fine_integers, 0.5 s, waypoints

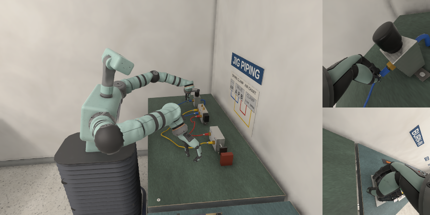R 489 -363 215, 0 0 -100, 71 -70 0, 25, tips 13 20 105, 17 58 105, 3 58 105. L 629 549 51, -1 0 -100, 1 -100 0, 0, tips 6 -34 104, 18 -43 106, 2 -45 106. Base. Camera 354 -1027 781, 2 90 -44, 100 -5 -5
48944,-36319,21501,-28959,-12145,62,2479,1273,2049,10467,1747,5805,10500,346,5770,10506,62889,54868,5069,31388,235,-100,0,645,-3445,10400,1772,-4307,10574,227,-4492,10618,0,0,0

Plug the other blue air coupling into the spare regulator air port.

49104,-36355,21403,-28955,-12137,77,2444,1228,2085,10429,1759,5822,10485,350,5799,10578,62422,54656,5058,31379,163,-42,0,1705,-6861,8479,1516,-2010,9295,427,-3205,9886,73,-2,-21
